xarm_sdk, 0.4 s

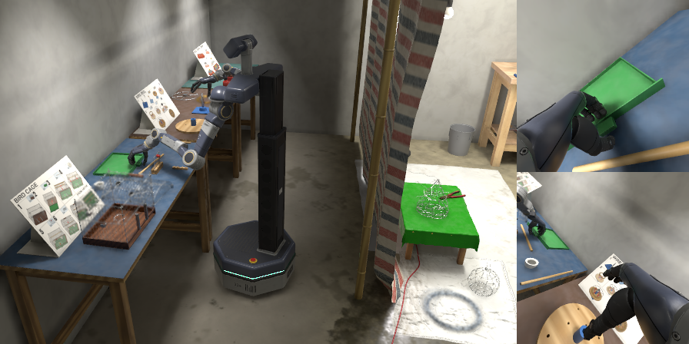R 522 -320 259, 31 28 -91, 67 61 42, 96, tips 15 -12 123, 21 106 124, 4 106 125, -13 107 122, -28 104 102. L 583 309 26, 15 5 -99, -95 -28 -15, 43, tips 15 -18 125, 21 -76 126, 4 -76 126, -13 -77 122, -28 -78 109. Base. Camera -1014 2199 1185, 36 -81 -46, -91 -40 -1
right.set_servo_cartesian([522.3, -319.6, 258.6, 155.1, -0.1, 132.1])
right.set_gripper_position(850)
right.move_thumb(15.0, -12.1, 123.1)
right.move_index(21.1, 105.7, 124.2)
right.move_middle(4.0, 106.3, 125.3)
right.move_ring(-12.5, 106.7, 121.6)
right.move_little(-28.1, 104.4, 102.2)
left.set_servo_cartesian([583.4, 309.2, 25.7, -171.2, 0.3, -73.8])
left.set_gripper_position(384)
left.move_thumb(15.3, -17.8, 124.7)
left.move_index(20.9, -76.1, 125.9)
left.move_middle(4.3, -76.1, 125.6)
left.move_ring(-12.6, -76.9, 121.7)
left.move_little(-27.6, -78.4, 109.4)
base.move(0.0, 0.0, 0.0)

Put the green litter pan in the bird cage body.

right.set_servo_cartesian([522.1, -319.4, 258.9, 155.1, -0.1, 132.1])
right.move_thumb(14.9, -12.0, 123.1)
right.move_middle(3.9, 106.3, 125.3)
left.set_servo_cartesian([583.2, 309.2, 25.9, -171.2, 0.3, -73.8])
left.set_gripper_position(251)
left.move_thumb(15.4, -25.8, 124.7)
left.move_index(20.9, -66.3, 125.9)
left.move_middle(4.3, -68.2, 125.6)
left.move_ring(-12.6, -70.0, 121.7)
left.move_little(-27.7, -72.4, 109.4)
base.move(-0.1, 0.2, 0.0)
